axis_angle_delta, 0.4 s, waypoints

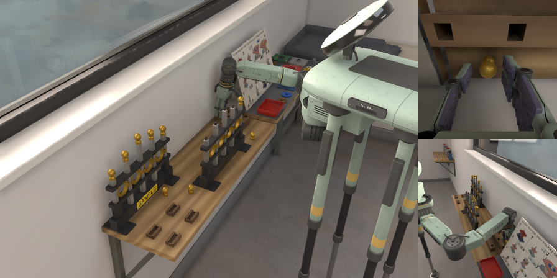R 786 -91 39, 13 3 -99, -26 97 0, 46. Base. Camera -439 1330 1096, 57 -62 -55, -74 -68 0

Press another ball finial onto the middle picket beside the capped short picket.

position: 0.0 0.1 -0.3; rotation: 0.27 -0.95 0.13 0.1; gripper: 0.6
base: 0.0 0.0 0.0
